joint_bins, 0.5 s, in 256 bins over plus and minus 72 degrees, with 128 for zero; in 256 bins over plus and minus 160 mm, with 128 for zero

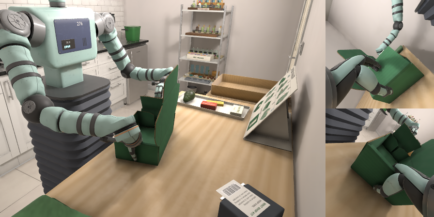R joints 35 22 -22 63 101 -101 -53, 466 -149 20, 0 1 -100, -18 98 1, 3, tips 12 32 103, 16 47 104, 4 49 103. L joints 7 26 -5 98 119 -82 -49, 397 154 117, 16 -58 -80, -20 77 -61, 59, tips 12 -3 104, 17 -75 105, 3 -75 105. Torso joints 381. Base. Camera 855 -722 528, -40 82 -41, 89 45 2

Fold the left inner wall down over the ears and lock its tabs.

128 128 128 128 128 128 128 0 128 128 128 128 128 128 128 128 128 133 115 120 119 115 136 122 187 128 128 128 129 128 128 128 128 128 128 128 128 128
